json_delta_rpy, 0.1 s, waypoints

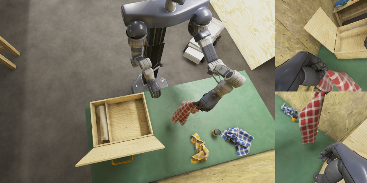R 372 -140 1062, 13 10 -99, 98 16 15, 40, tips 15 20 124, 21 74 125, 4 74 125, -13 75 121, -27 77 110. L 568 35 1223, -4 -14 -99, -50 86 -10, 0, tips 18 -50 121, 29 -56 126, 4 -49 123, -12 -48 121, -28 -50 109. Base. Camera 740 -374 2060, -38 10 -92, 25 97 0

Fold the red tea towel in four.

{"right": {"position": {"x": 0.6, "y": 0.8, "z": 0.4}, "rotation": {"roll": -0.3, "pitch": 0.1, "yaw": 0.6}, "grip": 0.42, "thumb": {"thumb_x": 0.1, "thumb_y": -0.3, "thumb_z": 0.0}, "index": {"index_x": 0.0, "index_y": 0.1, "index_z": 0.0}, "middle": {"middle_x": 0.1, "middle_y": -0.8, "middle_z": -0.1}, "ring": {"ring_x": 0.0, "ring_y": 0.1, "ring_z": 0.0}, "little": {"little_x": 0.0, "little_y": 0.2, "little_z": 0.0}}, "left": {"position": {"x": -10.9, "y": 54.0, "z": 1.8}, "rotation": {"roll": 0.0, "pitch": 0.4, "yaw": -1.0}, "thumb": {"thumb_x": 1.5, "thumb_y": -22.5, "thumb_z": -13.2}, "index": {"index_x": -9.2, "index_y": 18.0, "index_z": -8.8}, "middle": {"middle_x": 0.8, "middle_y": 4.5, "middle_z": -1.8}, "ring": {"ring_x": 0.0, "ring_y": -0.4, "ring_z": 0.0}, "little": {"little_x": 0.2, "little_y": -0.9, "little_z": 0.0}}, "base": {"forward": 0.0, "left": -0.5, "turn_left": 0.0}}
